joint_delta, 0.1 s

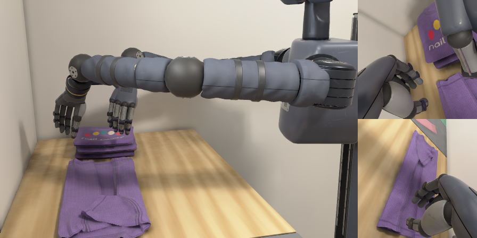R joints 81 21 -69 76 96 -72 -46, 590 9 917, 17 2 -99, -9 100 0, 26, tips 15 26 125, 21 67 125, 4 67 125, -13 68 122, -28 70 109. L joints 95 13 -95 44 109 -54 -39, 739 50 917, 18 9 -98, -45 89 0, 26, tips 15 -26 124, 21 -67 125, 4 -67 125, -13 -68 122, -28 -70 109. Torso joints 577. Base. Camera 349 1184 1226, 7 -97 -23, -100 -7 -2

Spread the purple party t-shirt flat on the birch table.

R500499500499500500499499i500500500m500501500r500500500l500500500 L499499501497500500498501t500500500i500500500m500500500r500500500l500500500
